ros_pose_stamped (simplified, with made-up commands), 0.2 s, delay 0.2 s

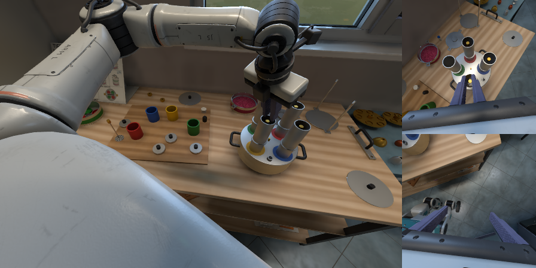R 270 -349 305, 0 0 -100, 0 -100 0, 128. L 537 80 256, 41 -14 -90, -32 -95 0, 16. Base. Head 36 49. Camera 133 46 559, 53 39 -75, 59 -81 0
right_pose: {position: {x: 0.2695, y: -0.3492, z: 0.3050}, orientation: {x: 1.000, y: -0.001, z: 0.000, w: 0.000}}
right_gripper: {position: 0.1280}
left_pose: {position: {x: 0.5373, y: 0.0804, z: 0.2557}, orientation: {x: 0.962, y: -0.159, z: 0.221, w: 0.035}}
left_gripper: {position: 0.0156}
base: {forward: 0.0000, left: 0.0000, turn_left: 0.000}
head: {pan: 0.630, tilt: 0.849}

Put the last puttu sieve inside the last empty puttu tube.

right_pose: {position: {x: 0.2694, y: -0.3492, z: 0.3051}, orientation: {x: 1.000, y: -0.001, z: 0.000, w: 0.000}}
left_pose: {position: {x: 0.5099, y: 0.1382, z: 0.2710}, orientation: {x: 0.964, y: -0.143, z: 0.220, w: 0.034}}
left_gripper: {position: 0.0296}
head: {pan: 0.629, tilt: 0.849}
